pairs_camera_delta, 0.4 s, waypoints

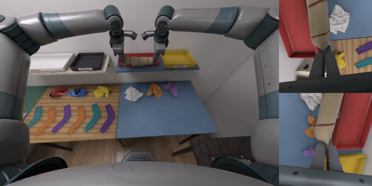R 106 -223 633, 0 32 95, -2 -95 32, 6. L -110 -218 627, -1 32 95, 1 95 -32, 5. Base. Head 0 52. Camera 807, 0 -62 -79

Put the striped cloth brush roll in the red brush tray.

R: position x=-5 y=-66 z=+68 rotation rx=+0.3 ry=-0.2 rz=+0.0 grip=-2 | L: position x=-3 y=-66 z=+69 rotation rx=+0.5 ry=+0.2 rz=+0.0 grip=-1 | base forward=+0 left=+0 turn_left=+0.0 | head pan=+0.0 tilt=-0.1
